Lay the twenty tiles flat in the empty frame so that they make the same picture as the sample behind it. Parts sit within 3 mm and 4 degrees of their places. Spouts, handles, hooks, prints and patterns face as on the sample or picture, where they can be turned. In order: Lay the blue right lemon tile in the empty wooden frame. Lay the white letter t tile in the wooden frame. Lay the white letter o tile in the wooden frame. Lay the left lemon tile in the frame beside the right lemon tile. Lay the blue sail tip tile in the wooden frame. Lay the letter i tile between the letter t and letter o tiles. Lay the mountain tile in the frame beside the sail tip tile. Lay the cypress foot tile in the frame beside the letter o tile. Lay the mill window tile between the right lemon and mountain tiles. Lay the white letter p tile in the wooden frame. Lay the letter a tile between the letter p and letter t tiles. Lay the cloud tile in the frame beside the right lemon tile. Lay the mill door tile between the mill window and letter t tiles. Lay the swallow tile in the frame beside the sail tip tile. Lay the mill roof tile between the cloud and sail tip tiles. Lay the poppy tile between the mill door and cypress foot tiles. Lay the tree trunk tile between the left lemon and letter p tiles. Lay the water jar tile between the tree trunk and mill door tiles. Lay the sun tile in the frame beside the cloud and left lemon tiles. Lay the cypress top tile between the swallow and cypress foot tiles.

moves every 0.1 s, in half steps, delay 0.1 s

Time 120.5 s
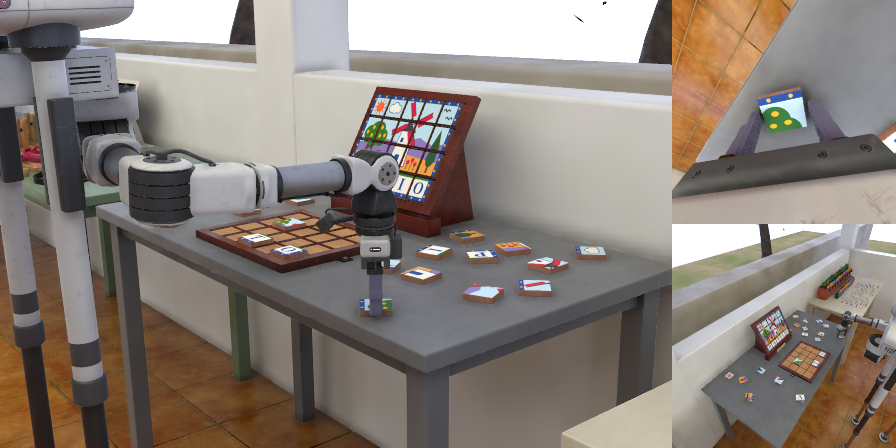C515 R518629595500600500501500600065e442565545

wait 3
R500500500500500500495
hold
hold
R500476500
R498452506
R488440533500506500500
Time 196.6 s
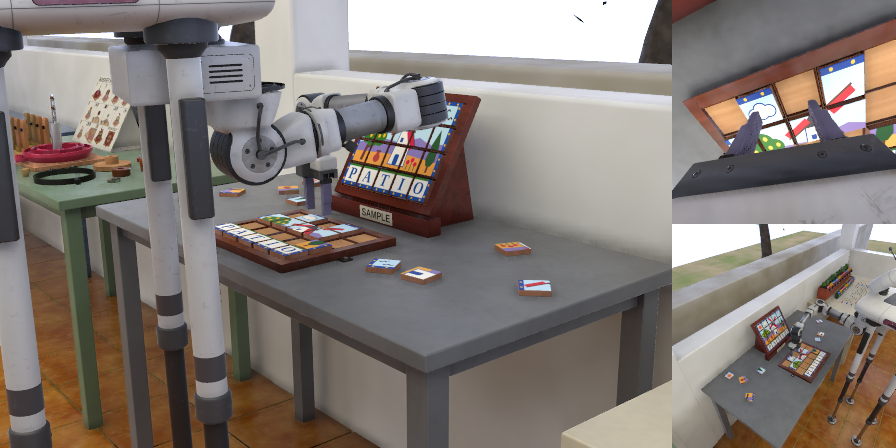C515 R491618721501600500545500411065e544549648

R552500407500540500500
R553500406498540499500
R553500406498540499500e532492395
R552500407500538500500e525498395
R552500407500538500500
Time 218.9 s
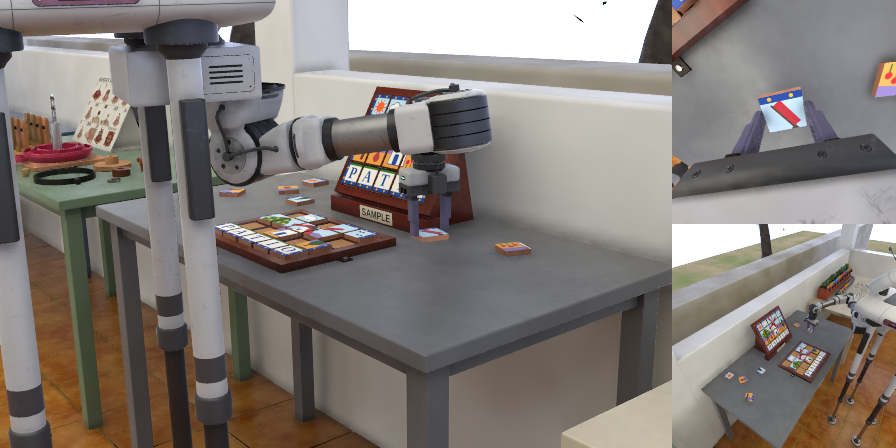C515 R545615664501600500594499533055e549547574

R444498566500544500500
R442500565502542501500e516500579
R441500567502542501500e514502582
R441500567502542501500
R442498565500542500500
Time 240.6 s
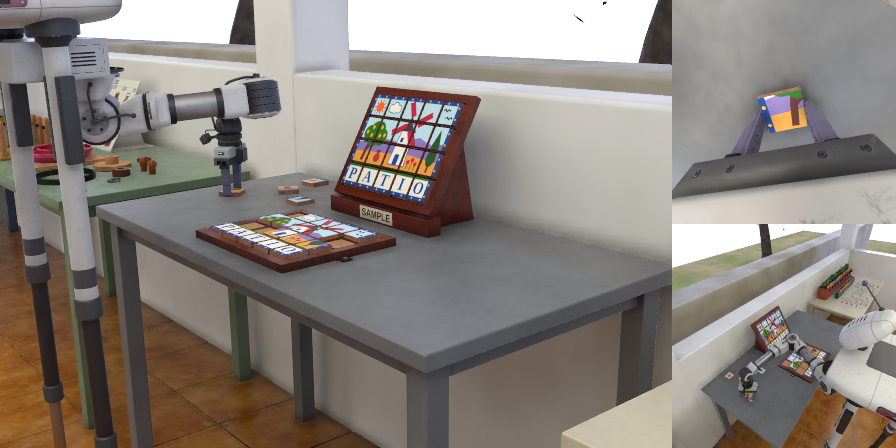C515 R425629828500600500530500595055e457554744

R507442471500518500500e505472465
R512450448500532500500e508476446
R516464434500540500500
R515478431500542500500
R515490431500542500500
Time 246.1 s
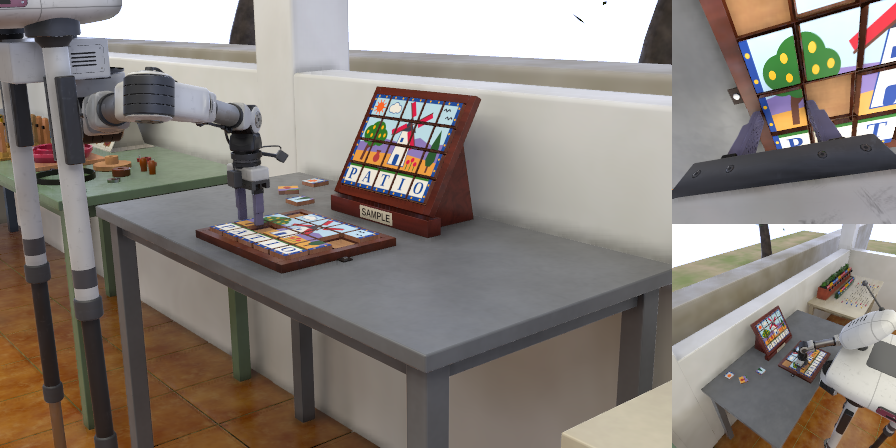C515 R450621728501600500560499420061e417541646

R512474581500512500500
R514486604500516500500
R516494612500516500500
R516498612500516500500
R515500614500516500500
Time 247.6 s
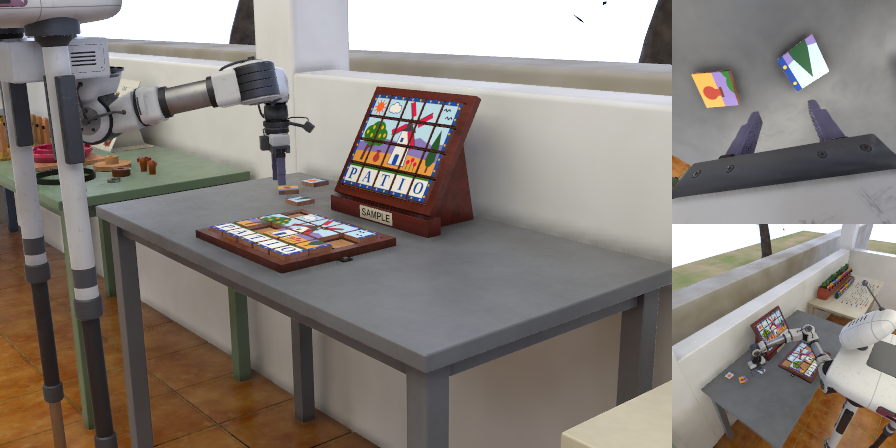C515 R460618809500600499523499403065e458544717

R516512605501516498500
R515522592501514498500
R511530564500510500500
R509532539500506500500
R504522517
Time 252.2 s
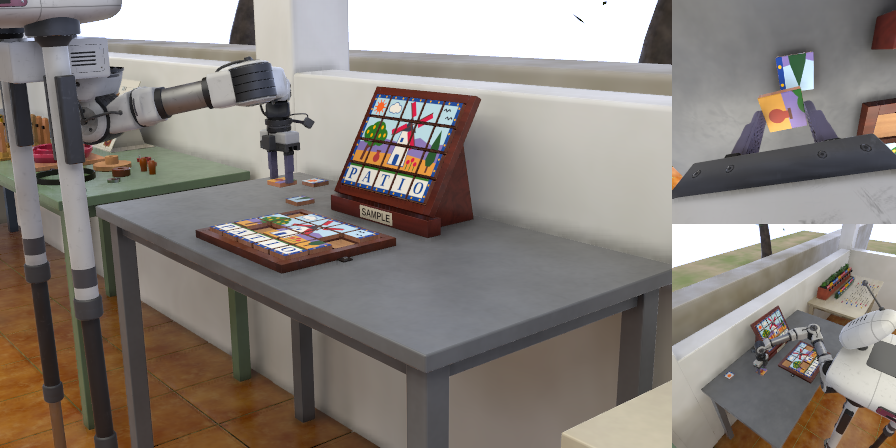C515 R463615794501600500571500429055e456543704

R496500421499460502500
R496500421500460500500
R496500421500460500500e474510422
R496500421500460500500
R496500421499458502500
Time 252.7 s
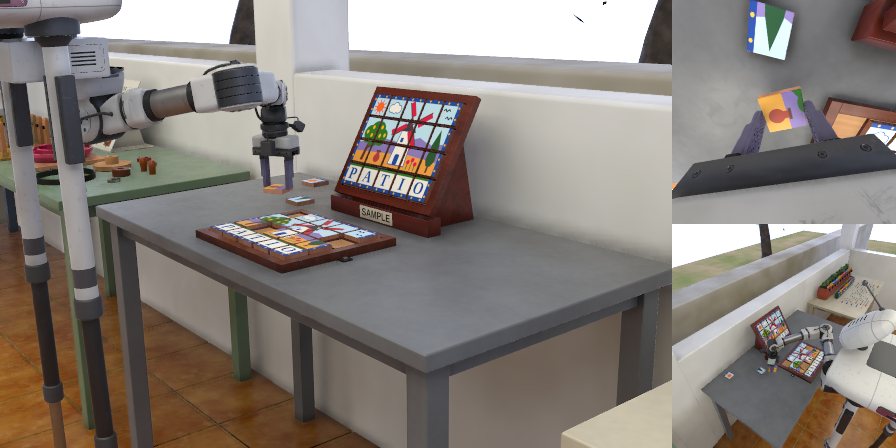C515 R462615776501600501589499455055e452544688

R496500421499458502500
R496498421500460500500
R497500422500460500500
R497500422498460499500
R496500421497460501500
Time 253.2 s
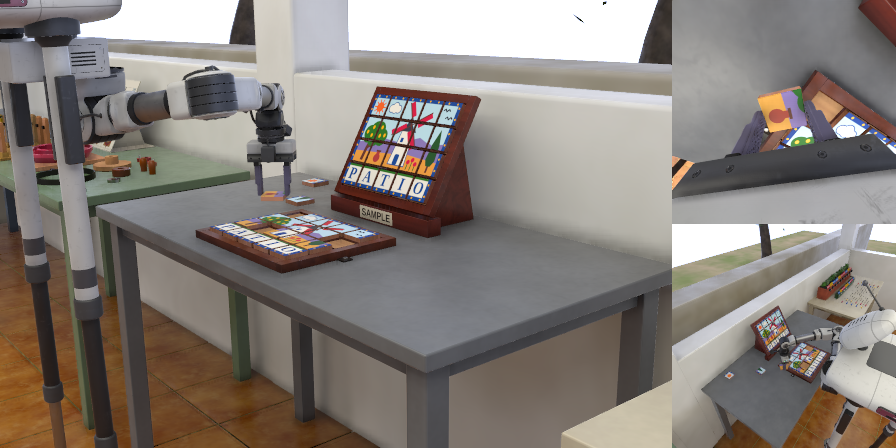C515 R461615754501600501600499494055e439545666

R496500421499460502500
R496500421500458500500
R496500421500458500500
R497498420498460499500
R497500422499460502500
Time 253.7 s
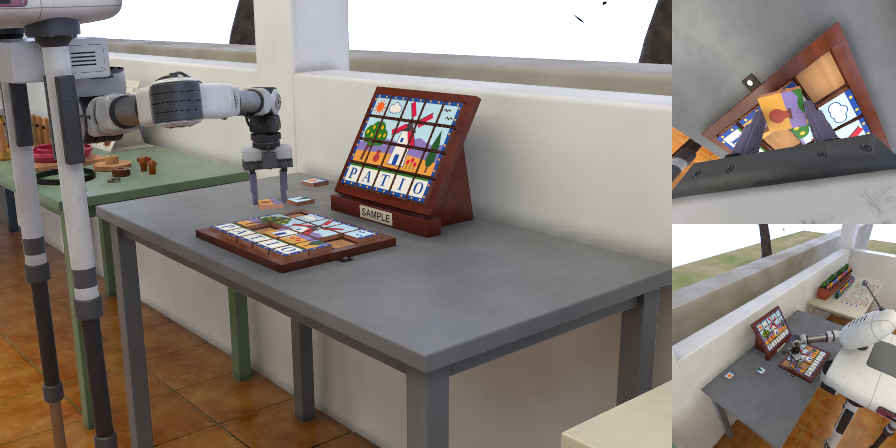C515 R460615734501600501596499529055e424547650

R497504422499460502500
R496510424500460500500
R496518431500464500500
R498522444500470500500
R499518468498482499500
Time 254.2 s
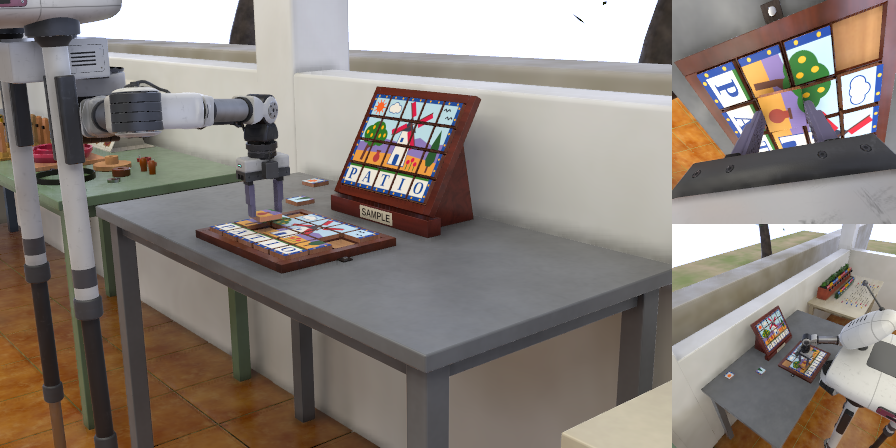C515 R460619716500600501581499558055e409550640

R499508487
hold
hold
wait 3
R501500503
hold
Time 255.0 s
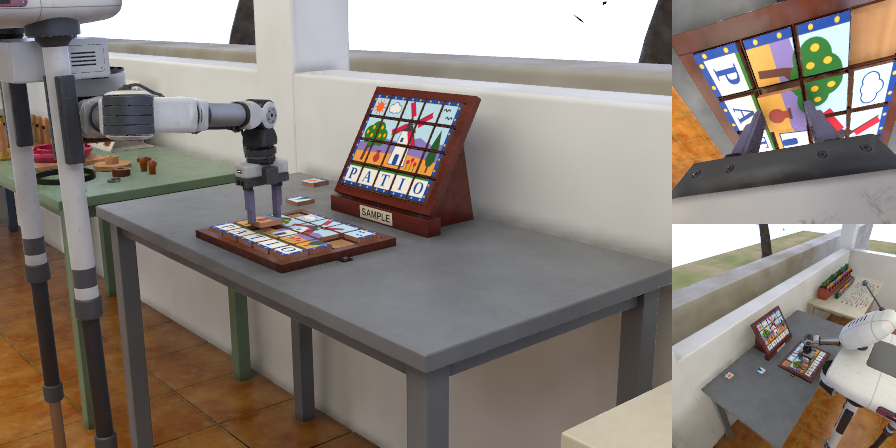C515 R460620714501600501580499561055e408550639

hold
hold
R501508498
R499516497
R501518498
R500514500500500500510
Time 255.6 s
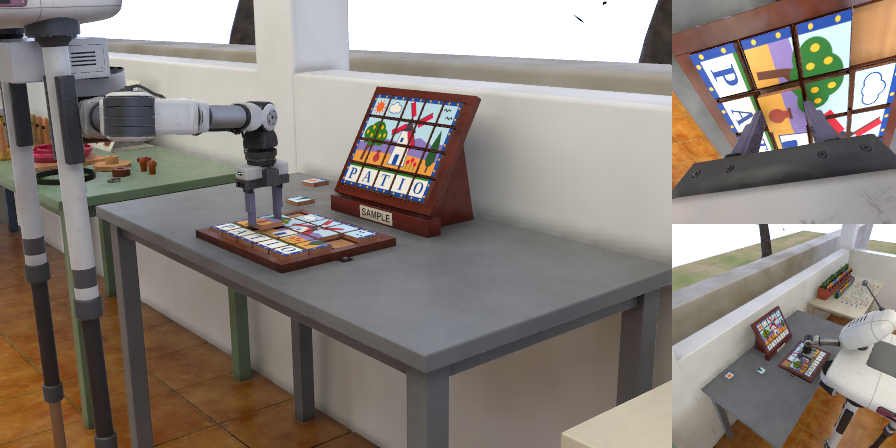C515 R460622714501600501580499561055e408551639

R500508500500500500506
hold
hold
hold
hold
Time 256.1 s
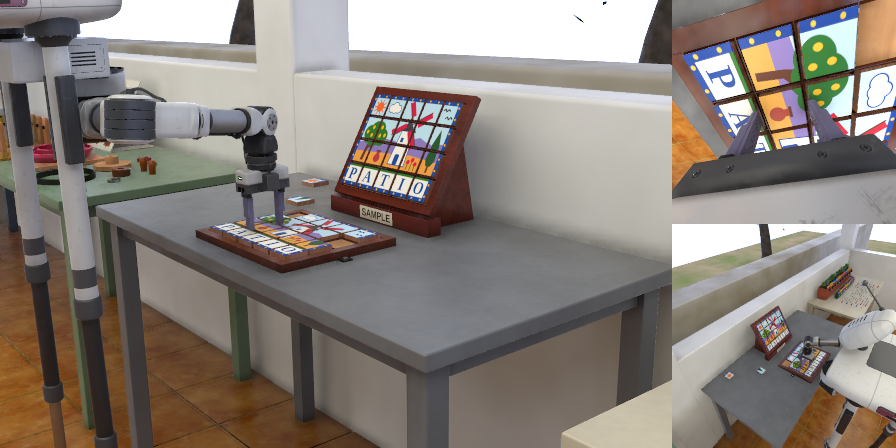C515 R460623714501600501580499561061e408552639

hold
hold
R503484514
R506470532500500500504
R511470561
R514482585
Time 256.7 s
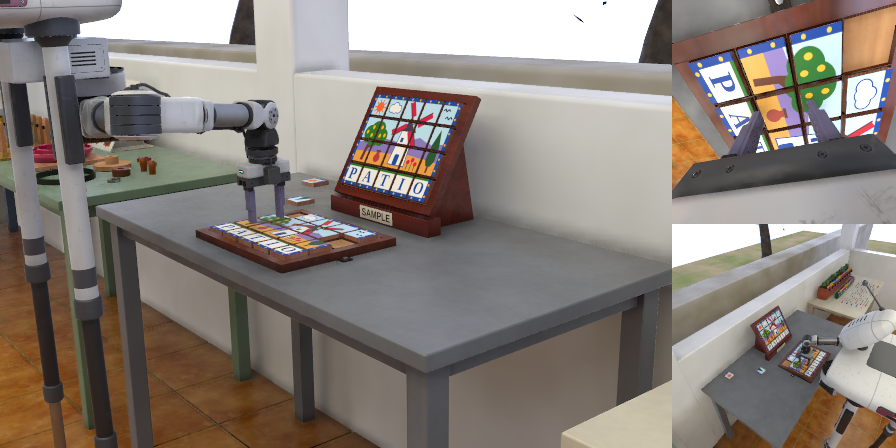C515 R461619720501600500580499561061e414550643

R517490603
R518496609
R518498613502498501500e591506580
R519500614e588510589
R519500614e579508591
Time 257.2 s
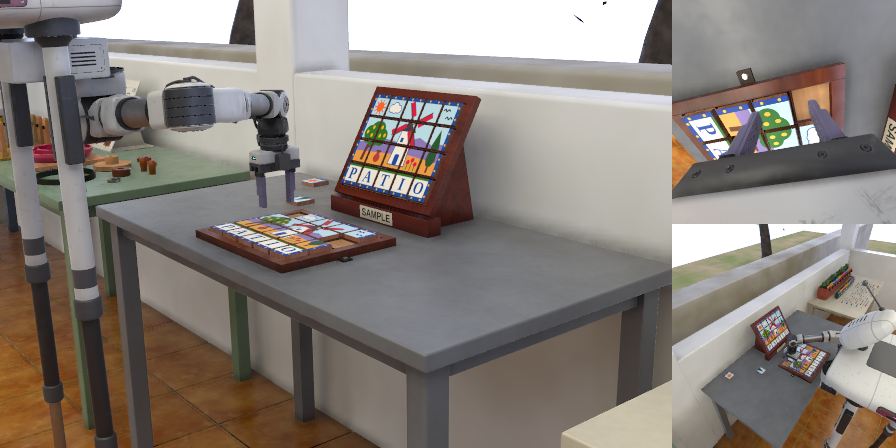C515 R465618748500600501579500561065e437550662

R519500612e572506596
R519500612
R519500612501498498500
R519500614
R519500614
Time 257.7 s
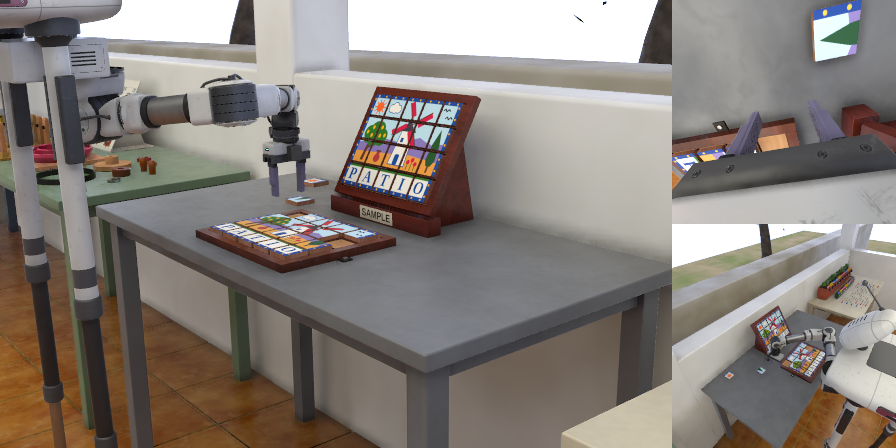C515 R470618777500600500579500562065e453551687

R518500613
R519500612500498500500
R519498612
R520500613
R520500613
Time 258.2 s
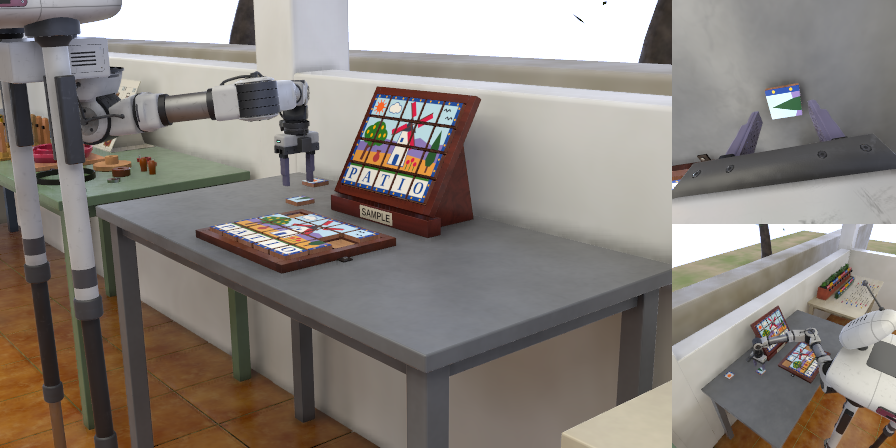C515 R474618806500600500578500562065e459552716

R520500613
R519498612501498498500
R520500613
R520502613
R520504613
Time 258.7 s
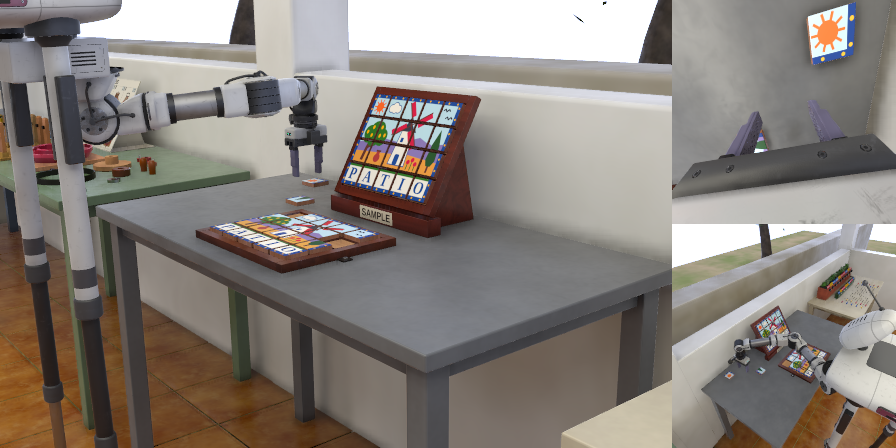C515 R478618832500600500578500563065e457554741

R519512605
R517522592501498498500
R513532565
R510532540
R507522514
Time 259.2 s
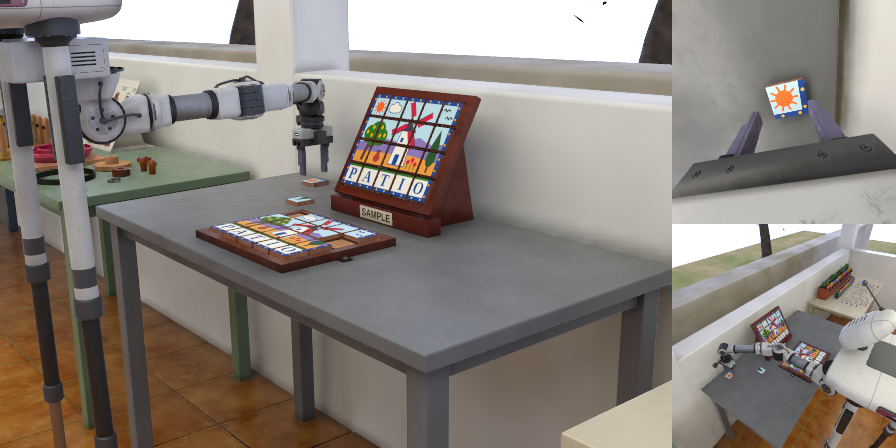C515 R481623855500600500577500564065e443560773

R504508505
hold
hold
R500510500
R500518500
R500520500
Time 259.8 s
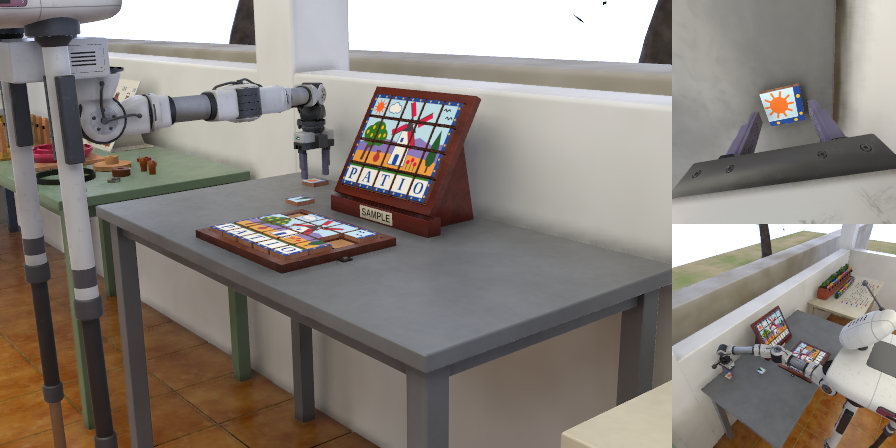C515 R482625856501600500577499564065e443562774

R502514501
hold
R500502500
hold
R500500500502500501486
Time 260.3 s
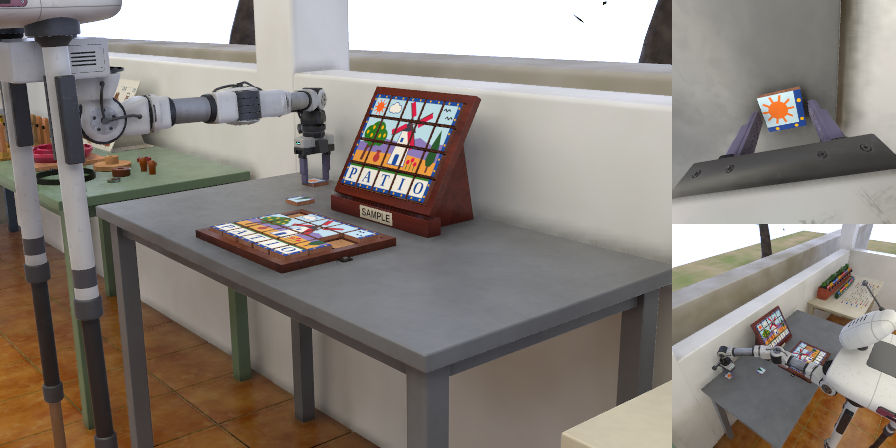C515 R482628856500600500577499564065e442563774

hold
hold
R500500500
hold
hold
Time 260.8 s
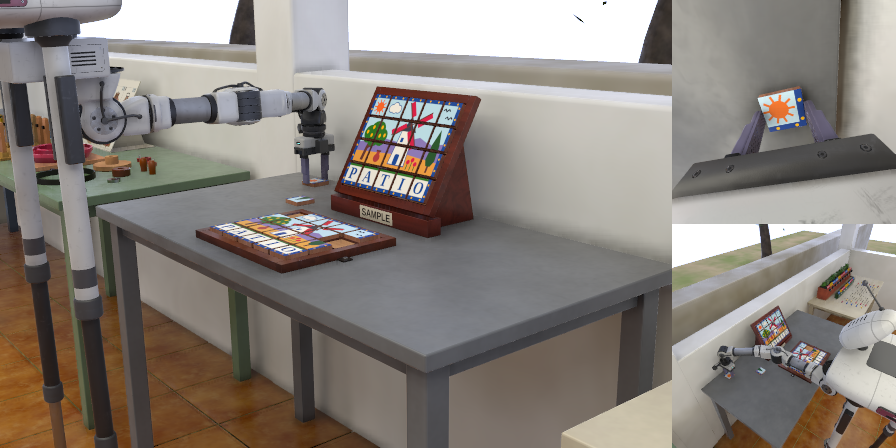C515 R482628856500600501577499564055e443563773

R500500500500500500495
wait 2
R500476500
R500452493500496500500
R497438467500486500500
R496446436498476499500
R496462414500468500500
R494478406499462502500
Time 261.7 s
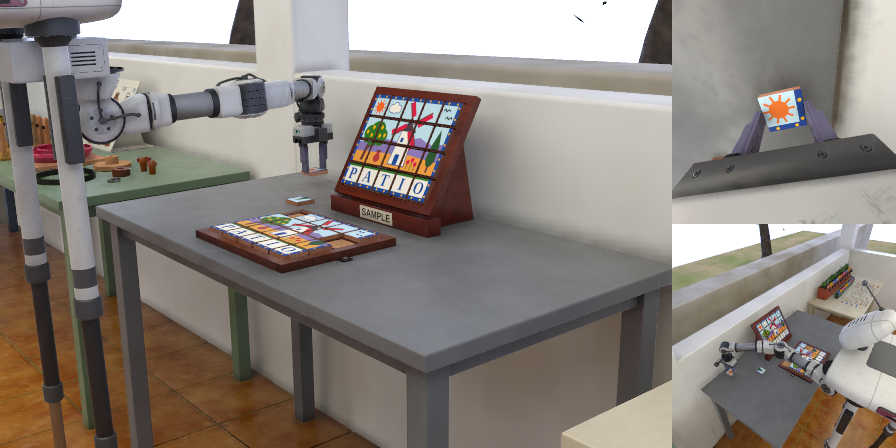C515 R481617847501600501569499572055e451555759

R493492400499460502500
R493498400499460502500
R493500400499460502500
R493500400499460502500
R494500401500460500500
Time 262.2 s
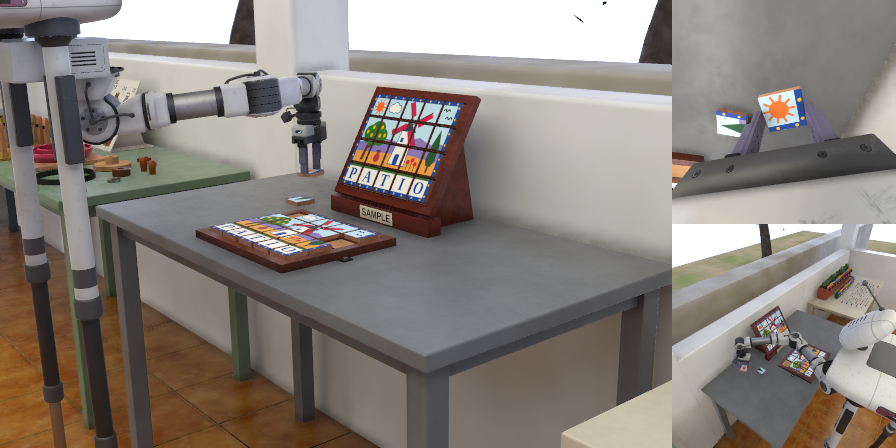C515 R480615825500600501544499590055e458553737

R494500401500460500500
R494500401500460500500
R493500400499462502500
R491500402499462502500
R491500402499460502500e484508409
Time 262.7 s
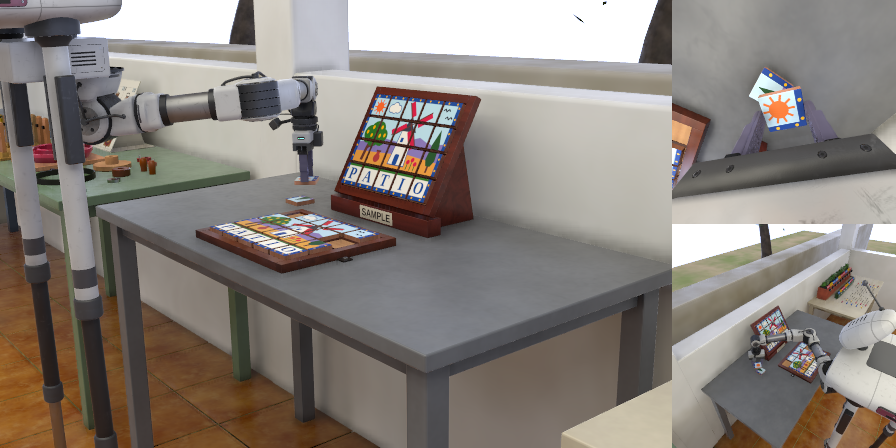C515 R478615798500600501507499600055e458552706

R493500403498460499500
R494500401500462500500
R493498403500462500500
R493500403499462502500
R493500403497460501500
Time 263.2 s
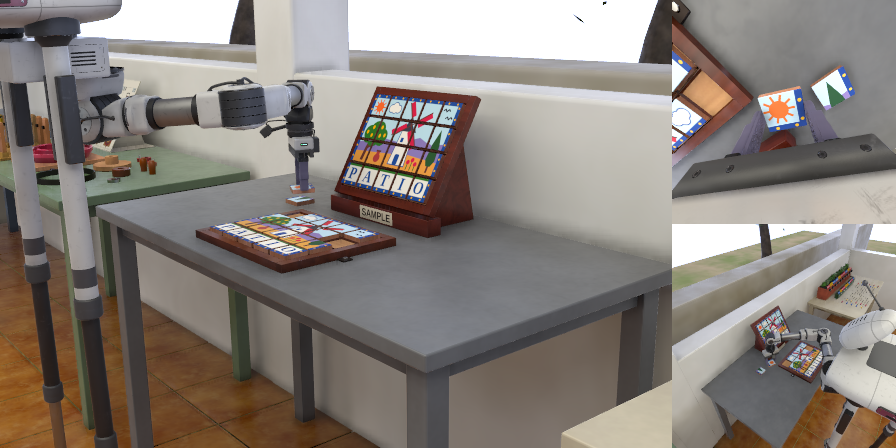C515 R477615773500600501473499596055e451553683

R493502403497462501500
R494506409500464500500
R493512417500468500500
R495518437499474502500
R496520457499482502500
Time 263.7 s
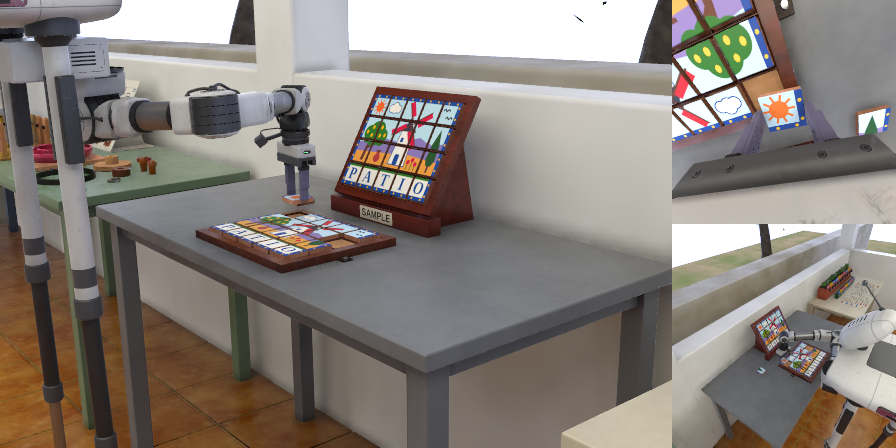C515 R475617752500600501446499584055e442554667

R499514480
R500506493
hold
hold
R500510500
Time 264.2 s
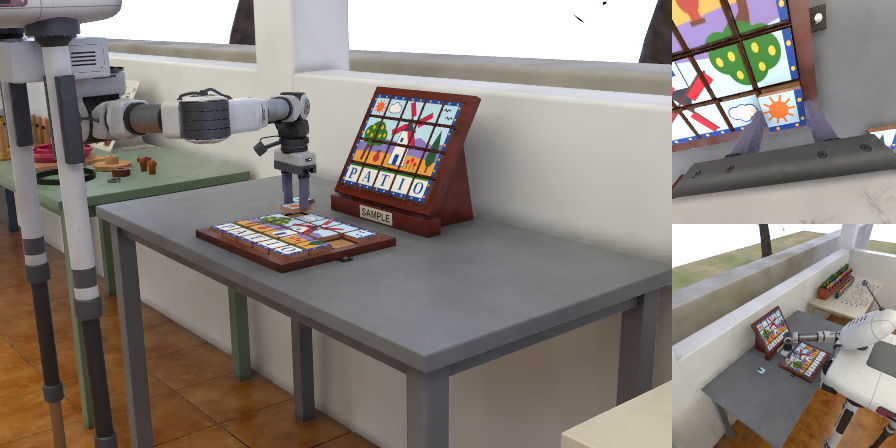C515 R475620746499600500440499580055e439556663

R502518501
R502520501500498500500
R499514502500498500510
R500506500500500500506
hold
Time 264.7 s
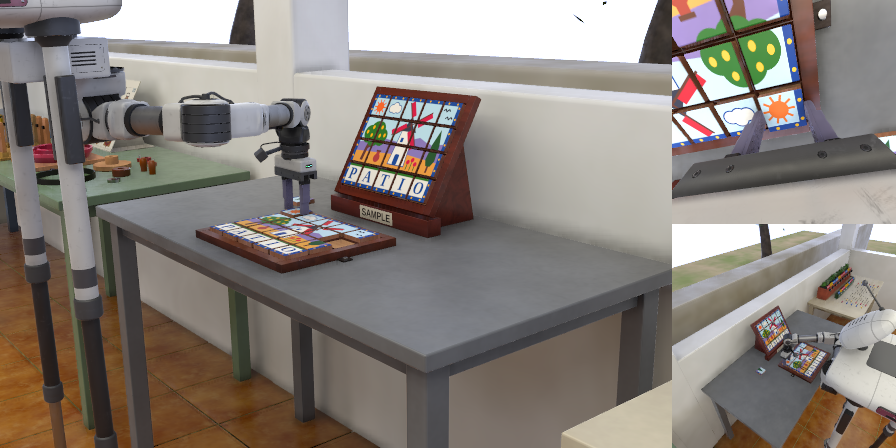C515 R475624746499600500439499579055e439557663

hold
hold
hold
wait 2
R499484513
R499470531500500500504
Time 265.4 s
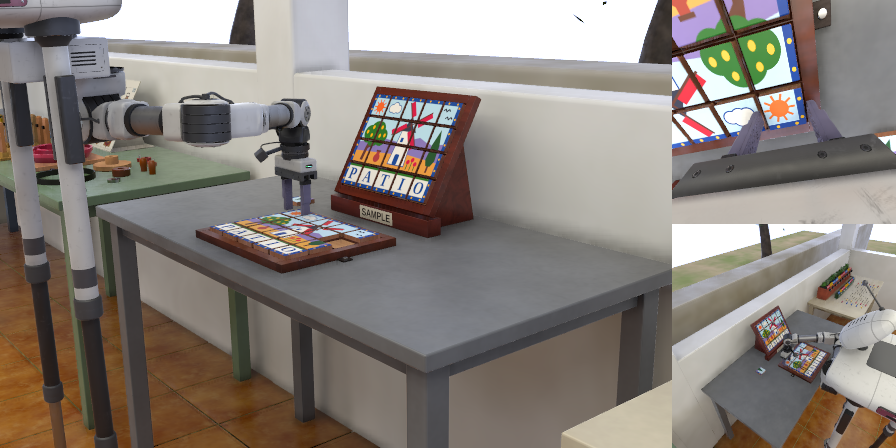C515 R475623746499600500439499580061e439557663

R499470557
R499482575500502500500
R498492592
R498496596
R499498599
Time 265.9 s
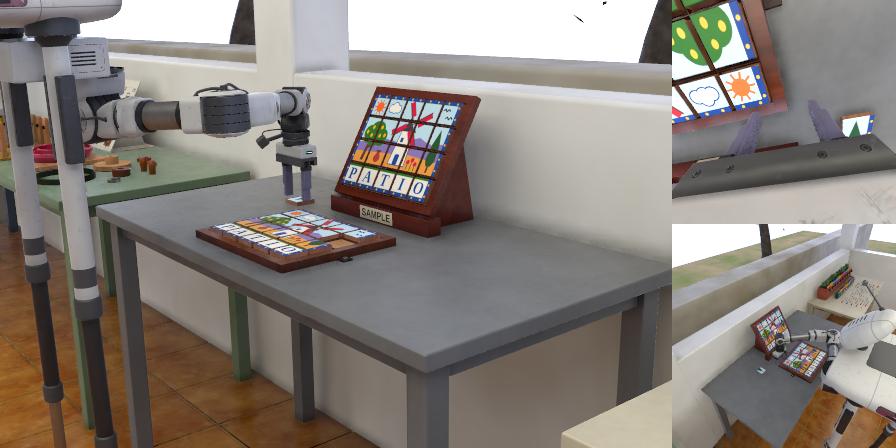C515 R475618766499600500440499580065e449555679

R499500599501502498500
R499502599
R500506597500502500500
R498514592500502500500
R499524580e517524573
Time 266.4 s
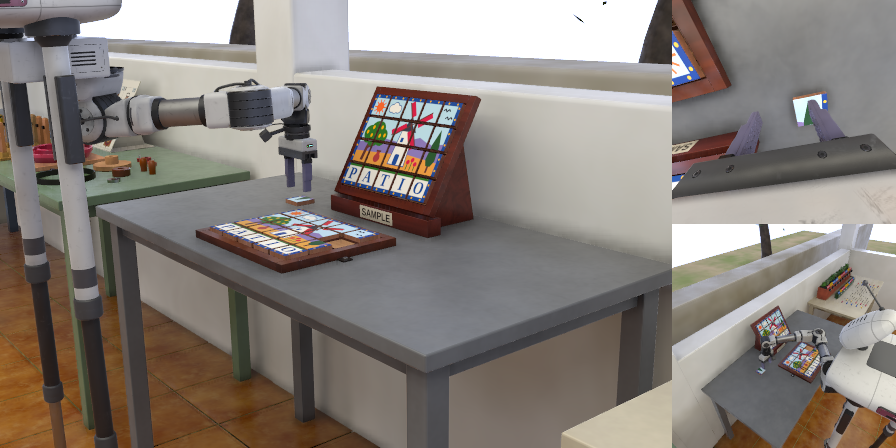C515 R474619789499600500441500581065e457555697

R498530556e510522551
R498530532e506520532
R501518513
hold
hold
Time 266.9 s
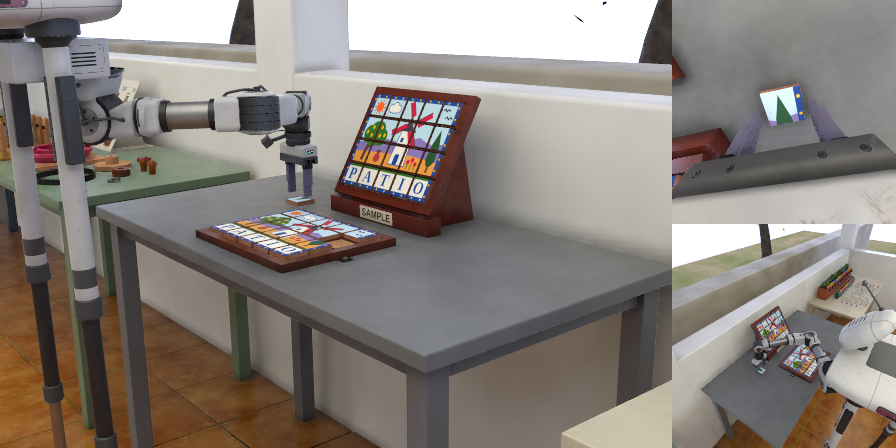C515 R474624799499600500441500581065e459559709

hold
R500510500
R498518499500502500500
R498520499
R500514500
hold
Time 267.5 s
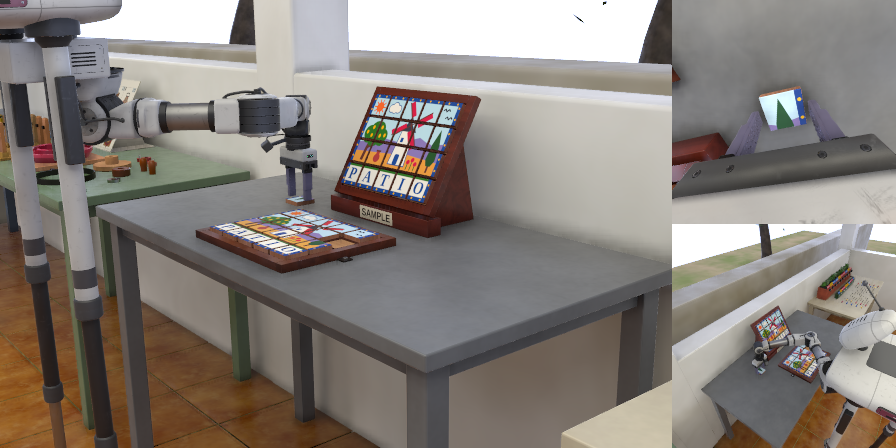C515 R474628799499600500442500582065e459561709

hold
hold
R500500500500500500486
hold
hold
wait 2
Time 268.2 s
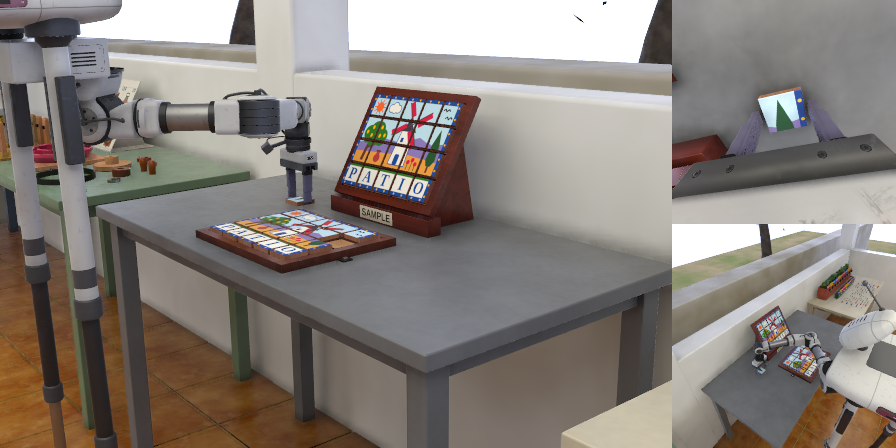C515 R474628799499600500442500582055e459561709

hold
hold
R500500500500500500495
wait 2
R500476500
R500452496500502500500
R506440473500516500500
R512450448500530500500
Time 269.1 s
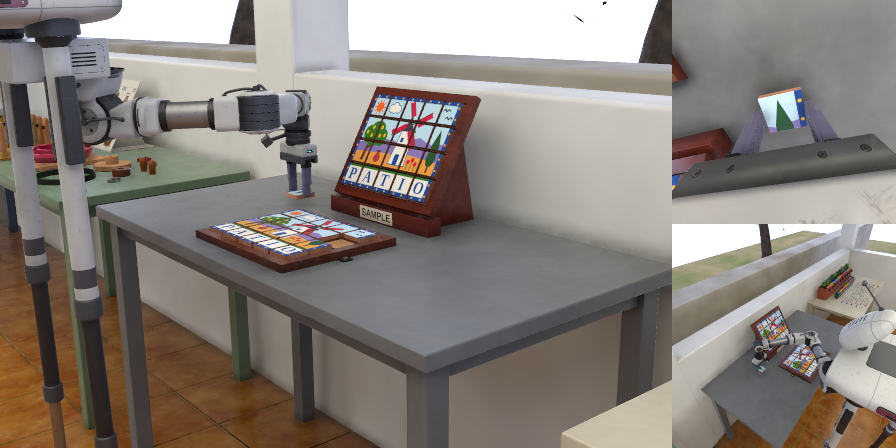C515 R474622798500600500443500582055e459559709

R516464434500540500500
R514478433500540500500
R514490433500540500500
R516496434500540500500
R516498434500540500500
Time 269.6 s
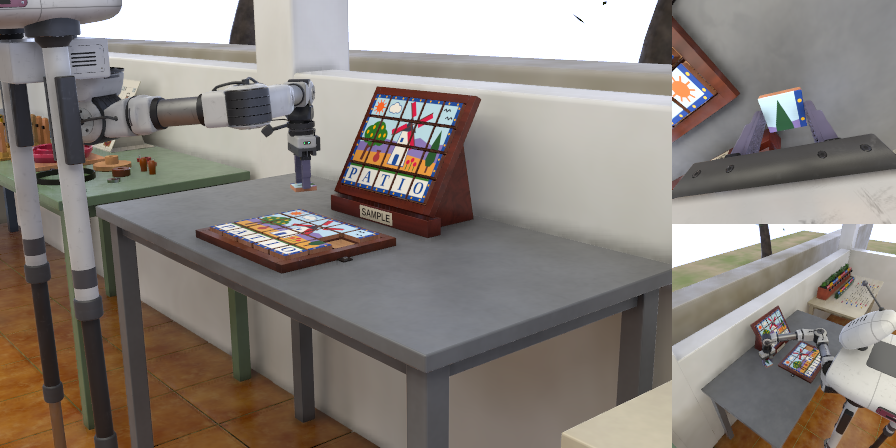C515 R478616782500600501474499597055e456554695

R516498434500540500500
R516500434500540500500
R514500433499540502500
R513500435499540502500
R516498434500540500500
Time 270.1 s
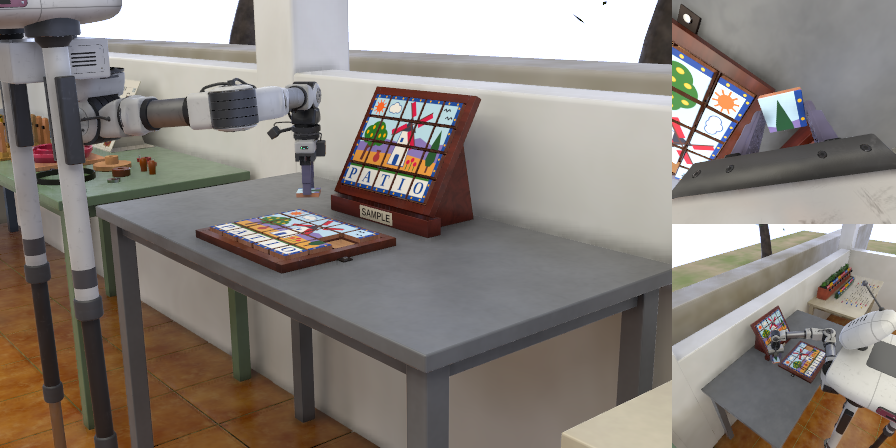C515 R482616763499600500513500599055e449553679

R516498434500540500500
R516498434500540500500
R513500435500540500500
R514500433500540500500
R514500433500540500500
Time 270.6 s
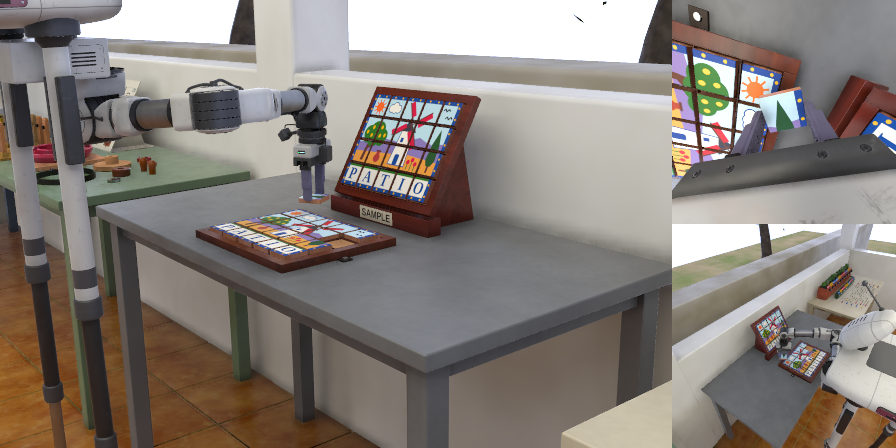C515 R486616748500600501544499590055e443552669

R516498434498540499500
R516498434498540499500
R516498434500540500500
R514500433500540500500
R514500433500540500500
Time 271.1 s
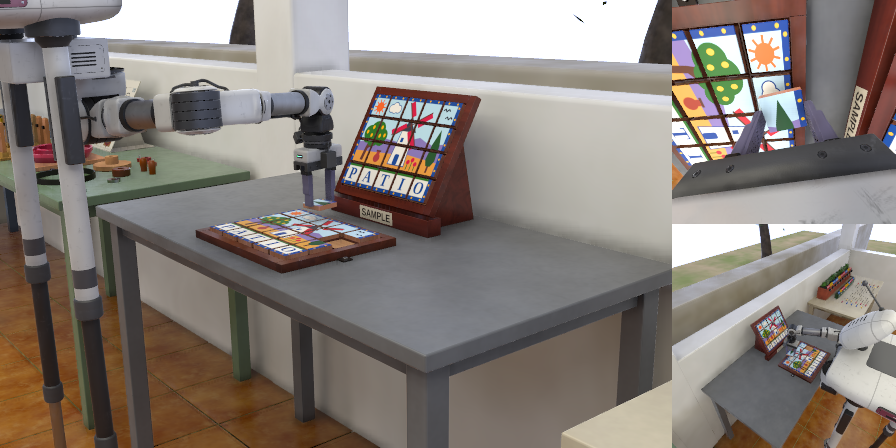C515 R490615730500600501575499566055e434551658

R516500434500540500500e474506474
R516500434500540500500
R516500434500538500500
R514498433500538500500
R513498435500540500500
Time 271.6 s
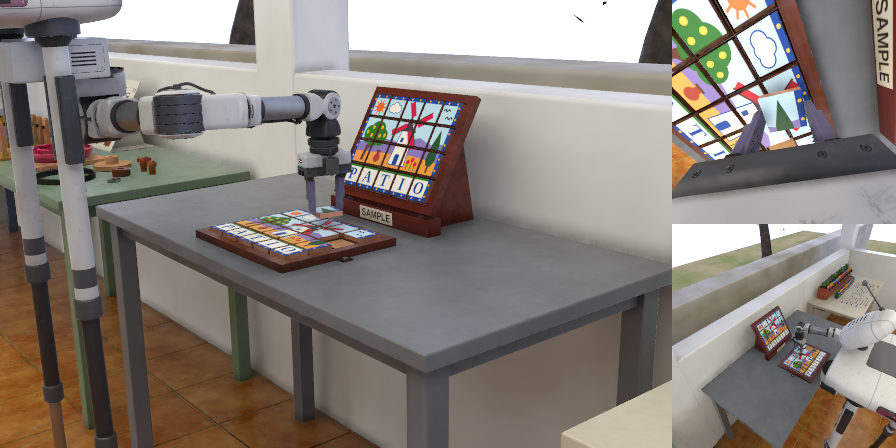C515 R495616713500600501593499536055e427552651

R514498433498540499500
R516500434498540499500
R516502434500540500500
R516504434500540500500
R515508436500540500500
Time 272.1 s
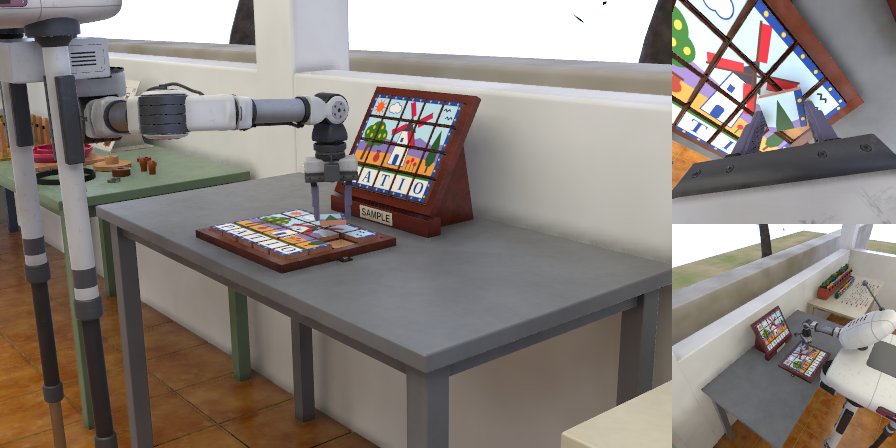C515 R499616696500600500600500501055e421551647

R512516444500534500500
R510522454500532500500
R506516473500546500500
R502506489500566500500
R500500500498576499500
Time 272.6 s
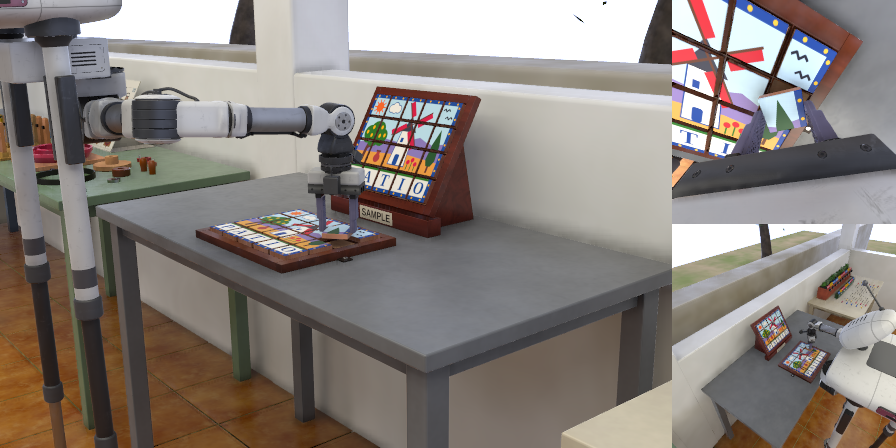C515 R501620686500600500595500468055e419553646

R500498500498574499500
R500498500500566500500
R500498500500554500500
R502500501500532500500
hold
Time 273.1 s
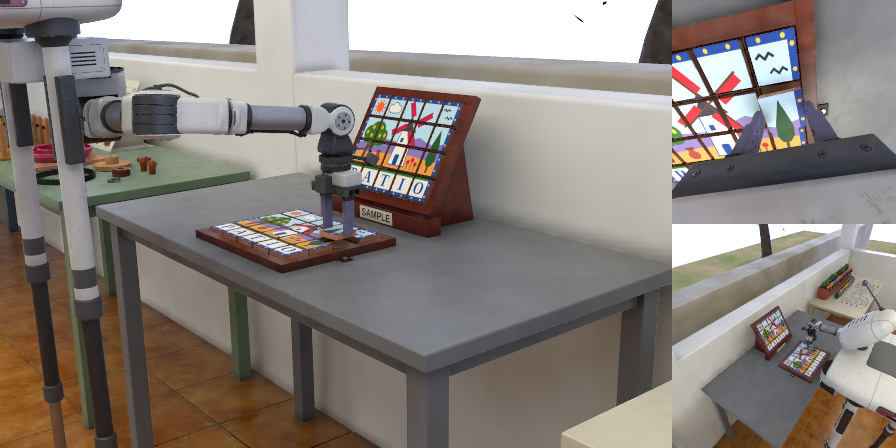C515 R501620686500600499561499421055e420551646

hold
hold
R499508502
R499516502
R499518502500502500500
R500512500500502500510
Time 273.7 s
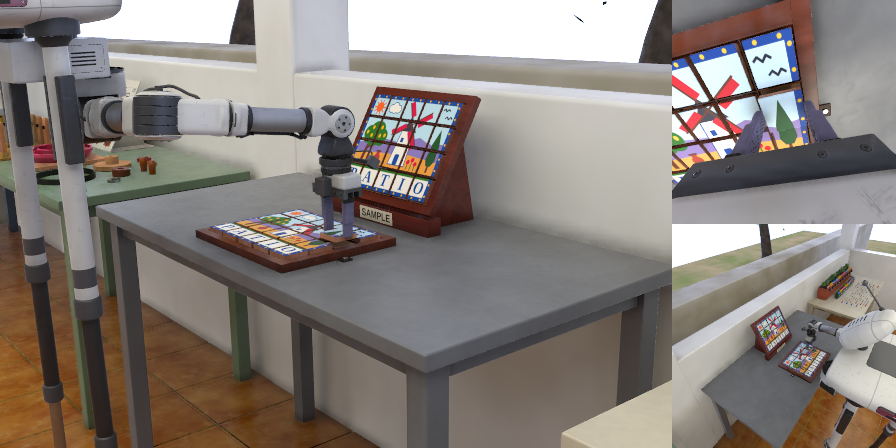C515 R501622686500600500561499421055e420552646

R500506500500500500506
hold
hold
hold
hold
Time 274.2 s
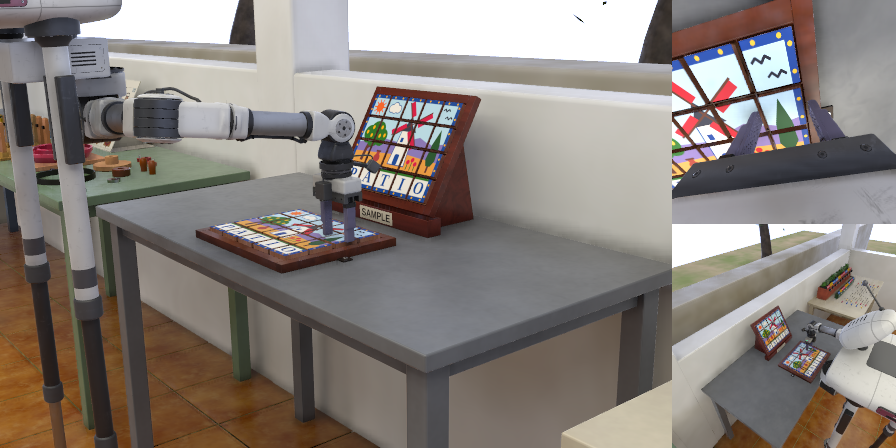C515 R501623686500600500560499420061e420553646

hold
hold
R500476500
R497450501500500500540
R493422503500500500540
R486410507500500500540
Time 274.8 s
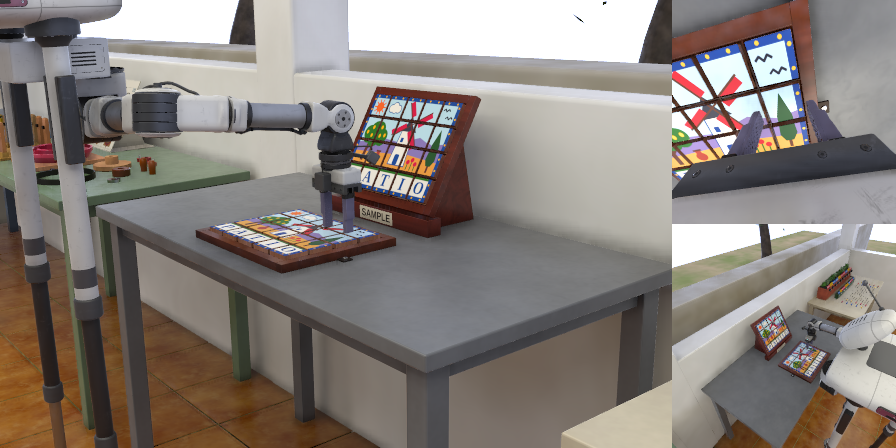C515 R500614687501600500560499420061e419548646

R470404517500500500540e477456495
R453408525500500500540
R435426535
R421446542
R409474549
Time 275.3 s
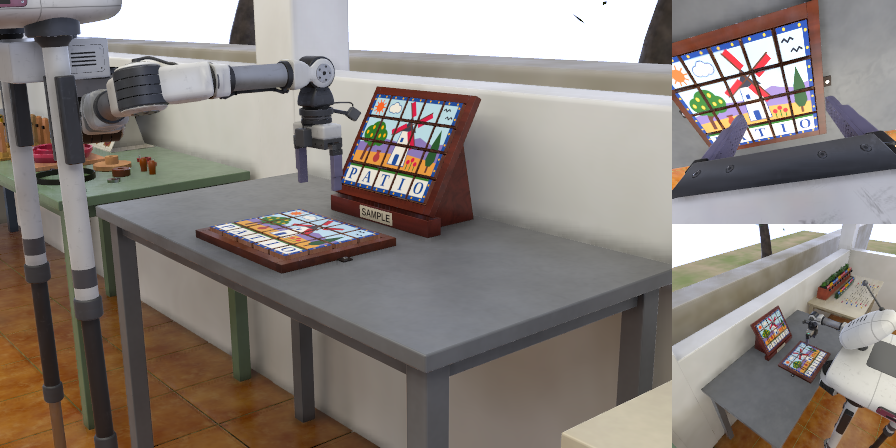C515 R490595692501600499561499420110e413539645

R403492552
R400500552
R402500553
R408502551
R416502546
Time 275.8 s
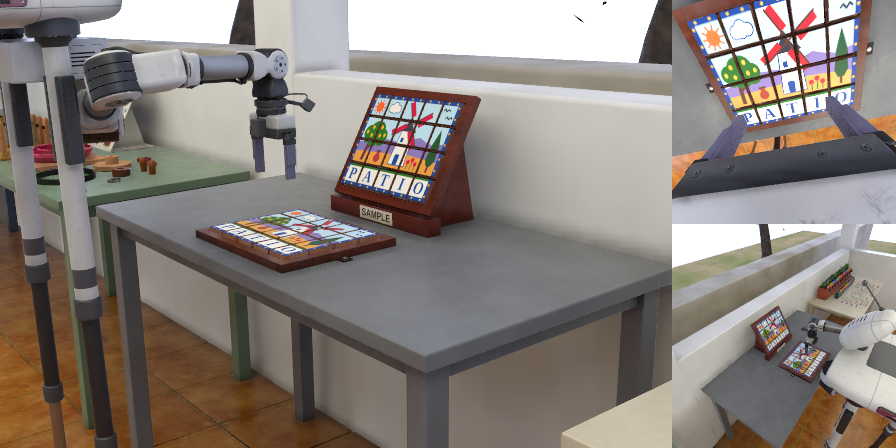C515 R463593706501600499560499420110e400533640

R431502537
R452502526
R474502514
hold
hold
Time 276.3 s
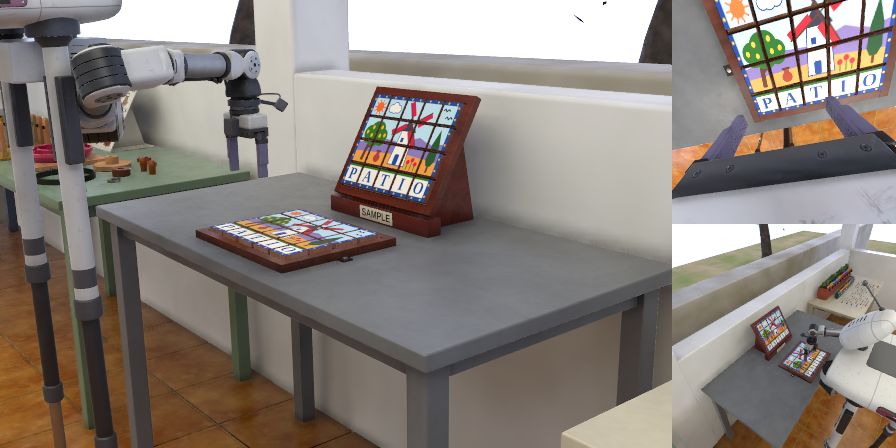C515 R452593712501600500560499420110e397531640

hold
hold
hold
hold
hold
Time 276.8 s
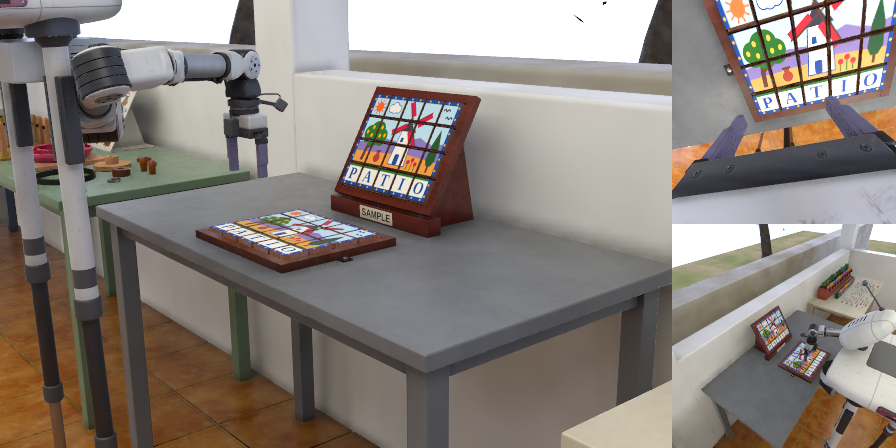C515 R452593712500600500560500420110e397532640

hold
hold
hold
hold
hold
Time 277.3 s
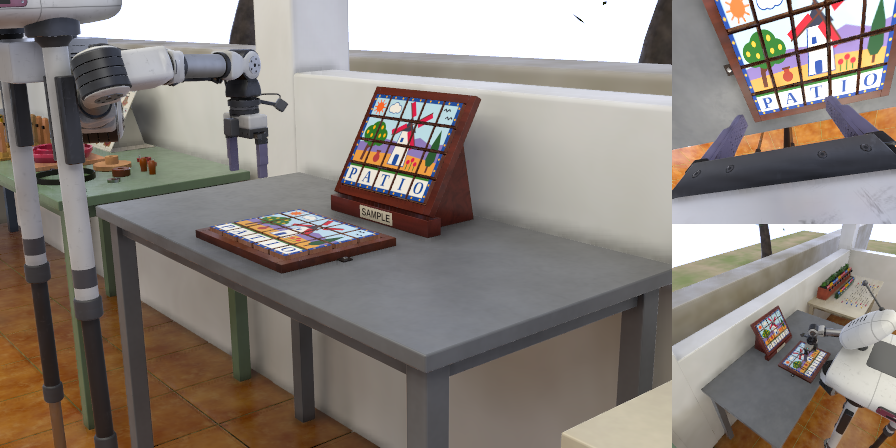C515 R452593712500600500560500420110e397532640

done
